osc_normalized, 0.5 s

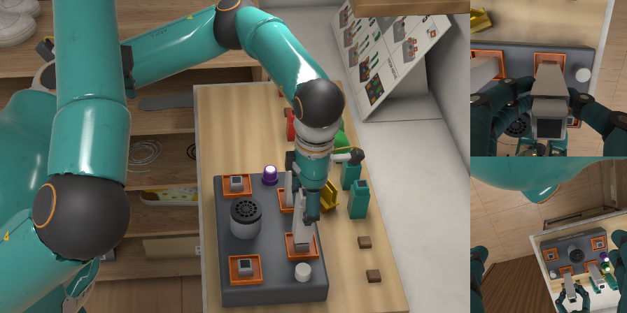R 216 44 401, 0 0 -100, 0 100 0, 126, tips 0 -75 146, 12 74 147, -12 74 147. L 509 111 181, -1 0 -100, 21 -98 -1, 26, tips 0 22 145, 12 -21 146, -12 -21 147. Base. Camera 495 -622 1030, -10 70 -71, 99 14 0

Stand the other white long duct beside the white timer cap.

[0.000, 0.000, 0.000, 0.000, 0.000, 0.000, -1.00, 0.000, 0.000, 0.000, 0.000, 0.000, 0.000, 0.000, 0.000, 0.000, 0.006, -0.001, -0.071, 0.000, 0.000, 0.000, 0.82, 0.000, 0.000, 0.000, 0.000, 0.000, 0.000, 0.000, 0.000, 0.000, 0.000, 0.000, 0.000]
